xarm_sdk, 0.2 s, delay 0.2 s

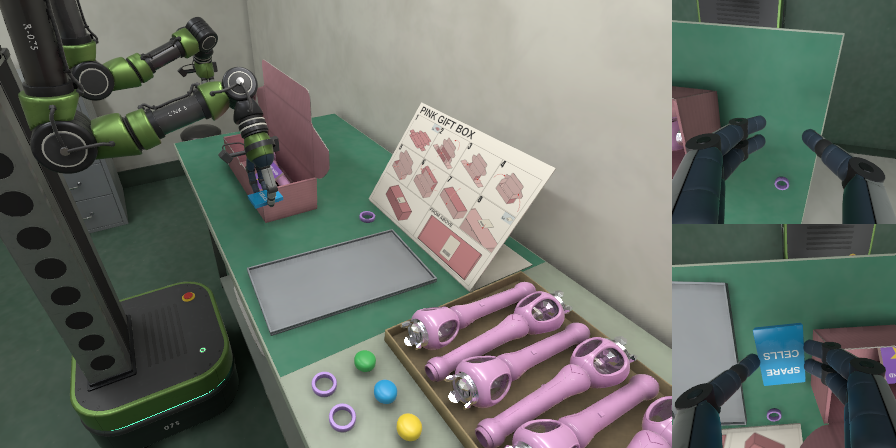R 385 -275 135, 3 4 -100, -6 100 3, 47, tips 0 -35 145, 12 29 146, -12 29 146. L 397 350 153, 0 -8 -100, -1 100 -8, 39, tips 0 29 146, 12 -28 147, -12 -28 147. Base. Camera 176 -1077 628, 36 73 -58, 90 -44 0
right.set_servo_cartesian([385.5, -274.6, 134.7, 178.0, 1.8, -176.9])
right.set_gripper_position(314)
right.move_thumb(0.0, -34.8, 145.2)
right.move_index(11.5, 29.2, 146.5)
right.move_middle(-11.5, 28.8, 146.5)
left.set_servo_cartesian([397.1, 350.3, 153.4, -175.2, -0.2, -179.2])
left.set_gripper_position(264)
left.move_thumb(0.0, 28.6, 145.7)
left.move_index(11.5, -27.8, 147.1)
left.move_middle(-11.5, -27.6, 147.0)
base.move(0.0, 0.0, 0.0)

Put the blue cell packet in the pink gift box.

right.set_servo_cartesian([418.2, -160.3, 140.8, 179.2, 1.5, -177.9])
right.set_gripper_position(216)
right.move_thumb(0.0, -30.9, 144.8)
right.move_index(11.5, 27.8, 146.0)
right.move_middle(-11.5, 24.0, 145.5)
left.set_servo_cartesian([397.0, 350.3, 153.3, -175.2, -0.2, -179.2])
left.move_thumb(0.0, 28.8, 145.7)
left.move_index(11.5, -27.6, 147.1)
left.move_middle(-11.5, -27.5, 147.0)
